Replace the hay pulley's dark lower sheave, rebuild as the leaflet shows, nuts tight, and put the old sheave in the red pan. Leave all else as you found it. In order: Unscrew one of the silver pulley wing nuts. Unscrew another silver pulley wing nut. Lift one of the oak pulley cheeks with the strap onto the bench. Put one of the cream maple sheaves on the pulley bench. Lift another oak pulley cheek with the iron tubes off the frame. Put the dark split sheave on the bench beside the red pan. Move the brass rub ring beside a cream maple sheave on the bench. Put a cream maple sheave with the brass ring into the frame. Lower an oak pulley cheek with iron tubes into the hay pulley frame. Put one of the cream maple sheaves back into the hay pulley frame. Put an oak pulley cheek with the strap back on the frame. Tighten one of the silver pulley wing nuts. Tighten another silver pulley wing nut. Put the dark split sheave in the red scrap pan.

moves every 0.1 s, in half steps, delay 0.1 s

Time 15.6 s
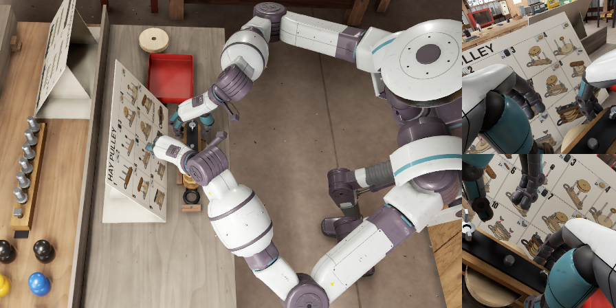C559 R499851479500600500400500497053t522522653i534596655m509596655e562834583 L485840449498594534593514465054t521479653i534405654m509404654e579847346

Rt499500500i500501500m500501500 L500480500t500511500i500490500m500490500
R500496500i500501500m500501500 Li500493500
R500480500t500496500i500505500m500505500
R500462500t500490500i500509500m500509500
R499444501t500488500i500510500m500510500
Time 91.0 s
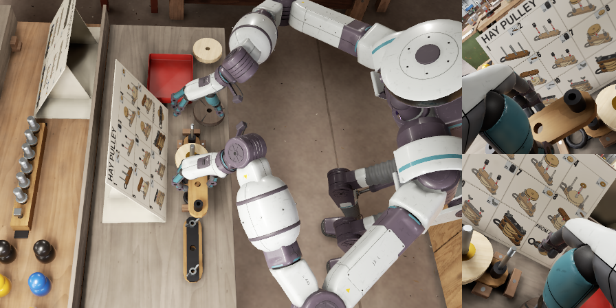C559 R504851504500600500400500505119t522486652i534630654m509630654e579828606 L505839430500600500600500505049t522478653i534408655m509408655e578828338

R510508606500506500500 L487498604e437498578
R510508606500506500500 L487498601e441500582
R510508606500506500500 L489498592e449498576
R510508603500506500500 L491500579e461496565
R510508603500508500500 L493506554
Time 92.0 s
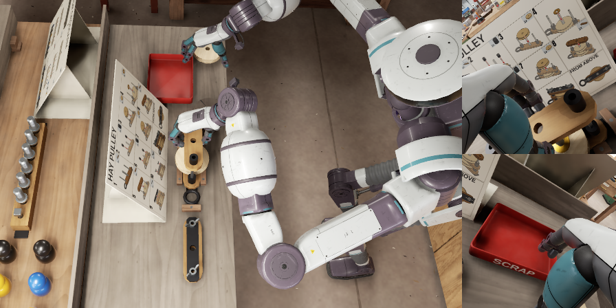C559 R509856562500600500402500518119t522486652i534630654m509630654e623817635 L500841463500600500600500505049t522478653i534408655m509408655e562829362

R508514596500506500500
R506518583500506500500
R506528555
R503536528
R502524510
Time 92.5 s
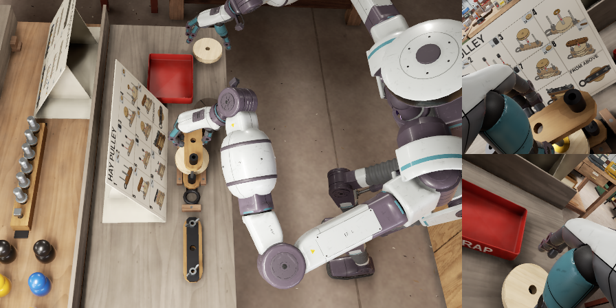C559 R511861583500600500403500522119t522486652i534630654m509630654e635812639 L500841463500600500600500505049t522478653i534408655m509408655e562829362

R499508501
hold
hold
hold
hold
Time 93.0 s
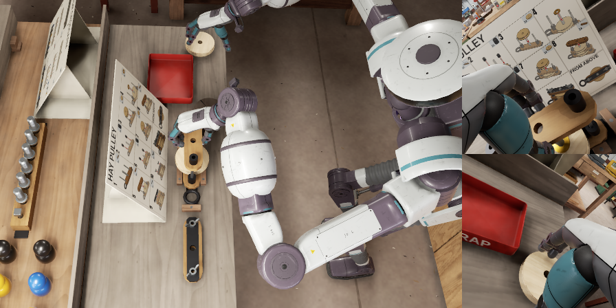C559 R511864584500600500403500523119t522486652i534630654m509630654e635813639 L500841463500600500600500505049t522478653i534408655m509408655e562829362

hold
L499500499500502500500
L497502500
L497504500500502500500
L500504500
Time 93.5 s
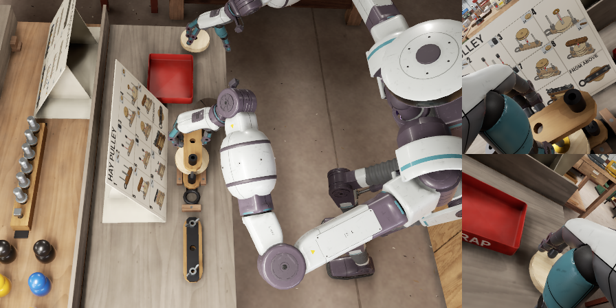C559 R511864584500600500403500523119t522486652i534630654m509630654e635813639 L500842463500600500600500504049t522478653i534408655m509408655e562829362

L500506500
L501508501
R496498507 L501508501
R489498512 L500506500
R485496516
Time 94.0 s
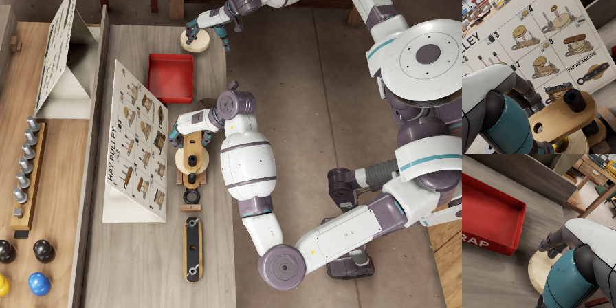C559 R510863585500600500403500523119t522486652i534630654m509630654e635813639 L500844463500600500600500504049t522478653i534408655m509408655e562831362

R483500517 L500500500
R490516510
R499532504
R501538501
R500534500
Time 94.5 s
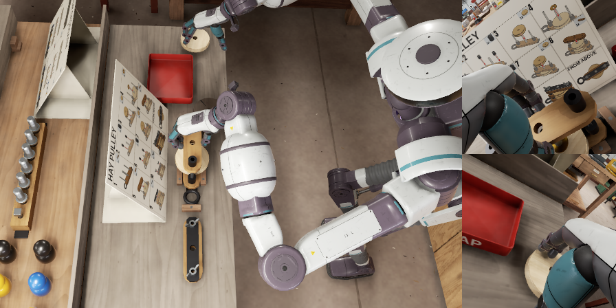C559 R507867587499600500403499523119t522486652i534630654m509630654e634814639 L500844463500600500600500504049t522478653i534408655m509408655e562831362

R503530500t500507502i500498501m500497501
Rt500511501i500495501m500493501
Rt500513501i500492501m500489501
Rt499512500i500490500m500487501
Rt499506500i500489500m500484502
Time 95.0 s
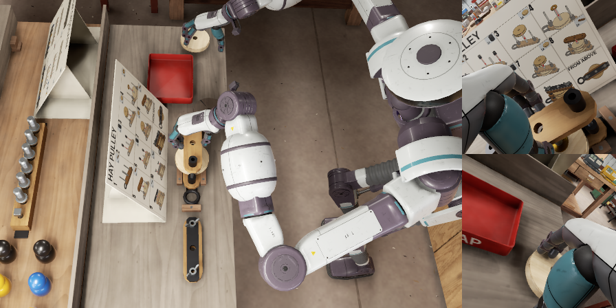C559 R507868587495600502403495522105t522500653i534622655m509628652e635814639 L500844463500600500600500504049t522478653i534408655m509408655e562831362

Rt499505500i500489500m500484502
Rt500504500i500493501m500484502 Lt502460489i499520496m498521493
Ri500493501m500485502
Ri500493500m500485501
Ri500494500
Ri500494500m500486501
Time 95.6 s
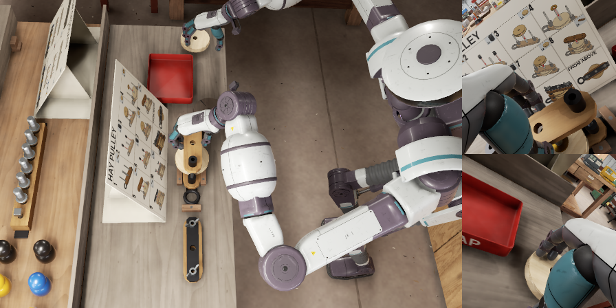C559 R507868587495600501403495522092t521506653i534615654m509622653e635814639 L500844463500600500600500504049t522478653i535408655m508408655e562831362

Rt500505500m500496502
Rt501518500i499489502m500490502
Rt502532497i499482501m499483501
Rt502532496i498479500m499478500
Rt499484500i500497500m500490501
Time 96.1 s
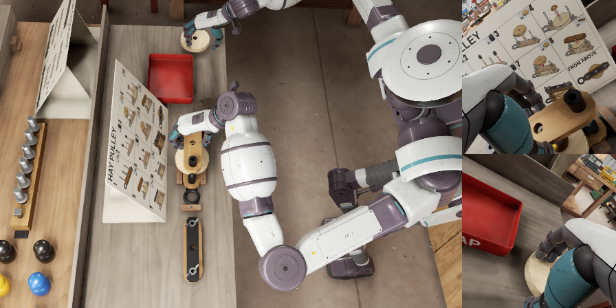C559 R507868587495600501403495522054t523535651i534608655m509610654e635814639 L500844463500600500600500504049t522478653i535408655m508408655e562831362

Rm500498501
R506528500
Rm500502502
hold
Rm500502502
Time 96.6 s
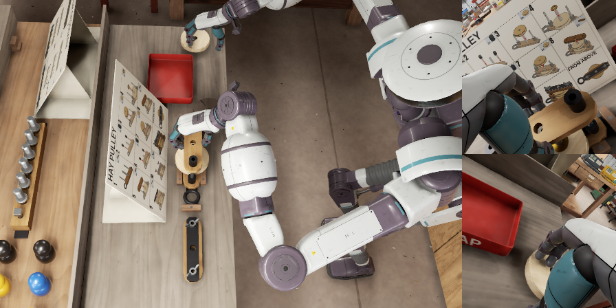C559 R507868587495600501403495522082t521507653i534610655m509608654e635814639 L500844463500600500600500504049t522478653i535408655m508408655e562831362

hold
Ri500499500m500503502
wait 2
R501526501t500497500i500502500m500507502
R501524501t500494500i500506500m500512502
Rt500491500i500511500m500517502
Rt500489500i500516499m500523501
R499524501t500489500i500513499m500529501
R499522501t500489499i500506500m500532499
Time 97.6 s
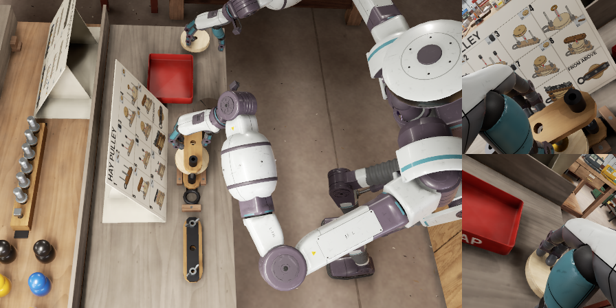C559 R508868587496600502403496523104t521495653i534624654m509616654e635814639 L500844463500600500600500504049t522478653i535408655m508408655e562831362

R499510501i500502500m500527497
R497492503i500502500m500517497
R492468506m500506499
R486452512m500488503
R477458525m500483503
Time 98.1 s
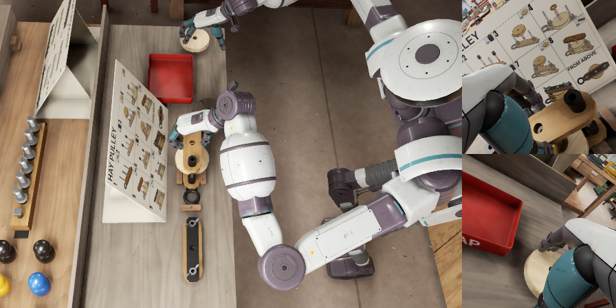C559 R506864588499600500403499523119t521487652i534630654m509648652e633814638 L500844463500600500600500504049t522478653i535408655m508408655e562831362

R465472536m500485502e482494496
R465482536e480498495
R475486526
R488494513
hold
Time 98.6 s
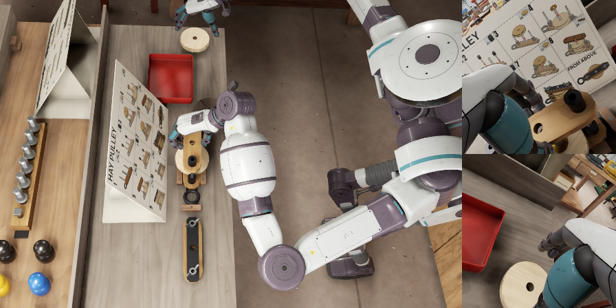C559 R499858596500600500403500523119t521487652i534630654m509631655e629814637 L500844463500600500600500504049t522478653i535408655m508408655e562831362

hold
hold
hold
R501516501
R499532501
R499546501
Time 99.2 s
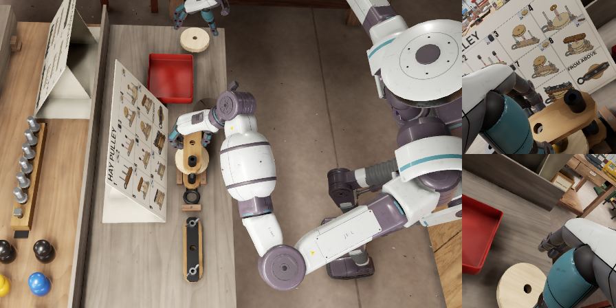C559 R499860596500600500403500523119t521487652i534630654m509631655e630814637 L500844463500600500600500504049t522478653i535408655m508408655e562831362

R500550500
R500546500
R500536500
R501520499
R500506500
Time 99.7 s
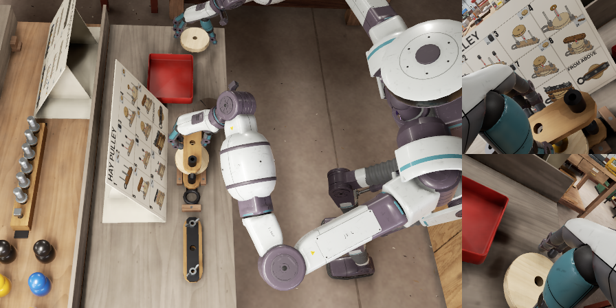C559 R499871596500600500403500523119t521487652i534630654m509631655e630816637 L500844463500600500600500504049t522478653i535408655m508408655e562831362

hold
Rt500505501i500496501m500498500
Rt500509501i500492501m500494500
Rt500511501i500490501m500491500
Rt500511500i500490500m500490500
Rt500511500i500502500m500489500
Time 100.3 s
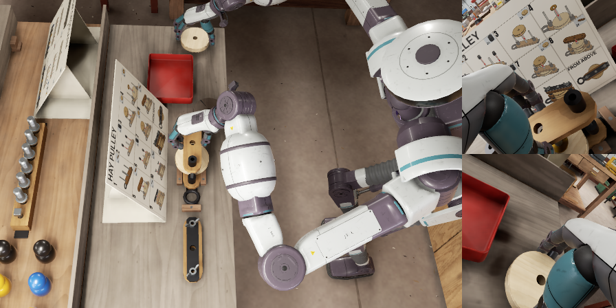C559 R499871596500600500403500523104t521497653i534620655m509622654e630816637 L500844463500600500600500504049t522478653i535408655m508408655e562831362

Rt500499500m500495500
Rt500515501i499492501m500494500
Rt501532501i499481502m500486500 Li497520495m500520493
Rt502546497i499476501m500480499
Ri499479501m500479499
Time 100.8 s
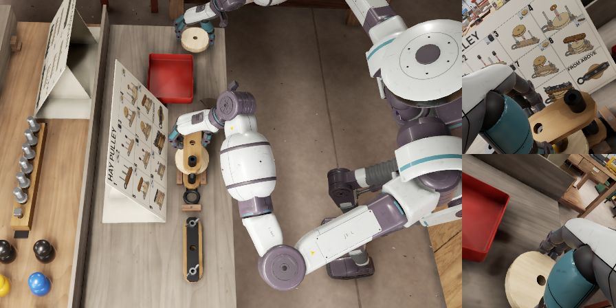C559 R499871596500600500403500523099t521500653i534619655m509621654e630816637 L500844463500600500600500504049t522478653i534408655m509408655e562831362

Ri498478501m500478499
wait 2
L501502499
L501508499
L500512500
L500516500
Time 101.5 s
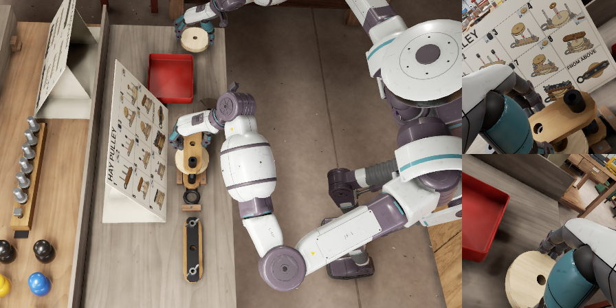C559 R499871596500600500403500523099t522501653i534619655m509621654e630816637 L500846463500600500600500504049t522478653i533408655m509408655e563832361

L500524500
R501496499 L501534501e507512493
R501482499 L503542500
R500464500 L501546499
R500440494 L500544500
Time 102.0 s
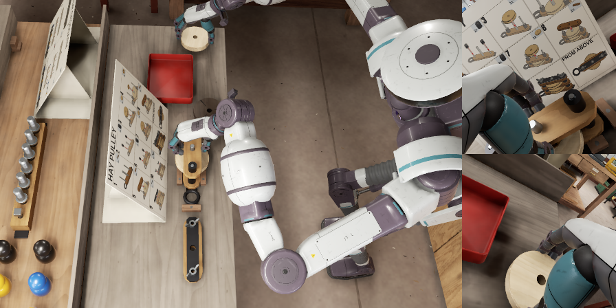C559 R498867596500600500403500523099t522501653i534619655m509621654e630816637 L500856463500600500600500503049t522478653i533408655m509408655e565836360

R501428482 L500538500t502469493i499515497m500515495
R502436455500498500500 L501522499t500489499i500505500m500505499
R502456425501494499500e466504489 L501510499t500501500i500499500m500499500
R501470404501494499500e456510485
R500474398500494500500e447512480 Li500499500
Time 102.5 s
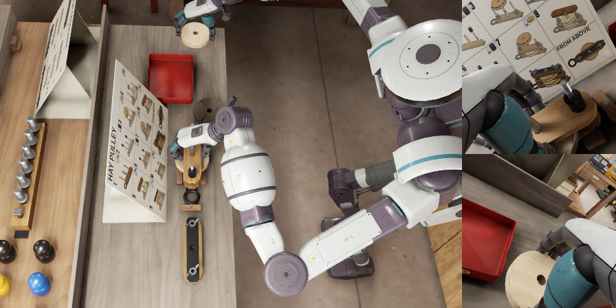C559 R499853581499600500402499520099t522501653i534619655m509621654e623816635 L500862463500600500600500504054t522480653i534406655m509406655e566840360

R500478395500494500500 Lt500500499m500499500
R502478394500494497500 L500498500t500502500i500497500m500497500
R502478394500494497500 L500480500t500506500i500494500m500494500
R502478397500494500500 L500462497t500509500i500490499m500491499
R502478397500494500500 L501448490i500491500m500491500e493470496
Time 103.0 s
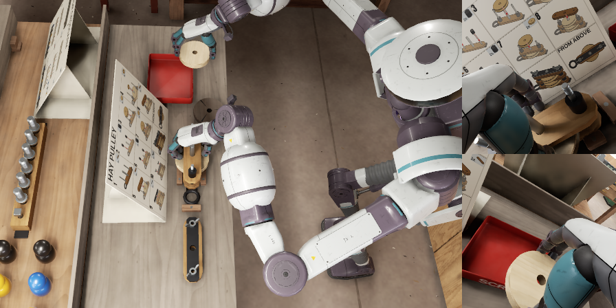C559 R499847552500600500401500514099t522501653i534619655m509621654e606821627 L500858463500600500600500503065t522485653i534400655m509400655e565838360

R503478395500492500500 L501446479t500504500i500496500m500495500e497466486
R502476394500492500500e428504454 L502464458t500501500m500499500e512478467
R502478394500494500500e427500449 L504486435t500499500e529492450
R500476392500494500500 L504500415t500499500e544500434
R502478394500494500500 L505504402e555500425
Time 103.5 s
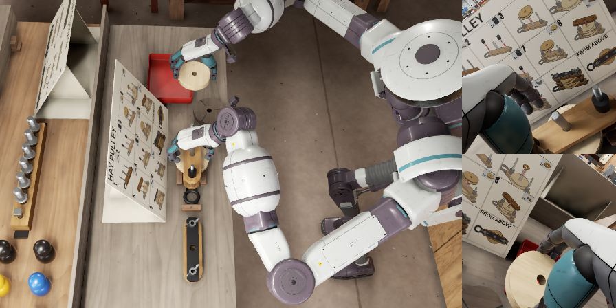C559 R500841523500600500400500508099t522501653i534619655m509621654e586822614 L501850449500600500600500504073t522489653i534396655m509396654e571833349

R500480395500494500500 L505506399500498500500e559498424
R503484395500494500500 L506508401e562496426
R503490395500494500500 L506510401e566496428
R502492394500494500500 L505510399e569496433
R500496392500494500500 L506516401e572496436
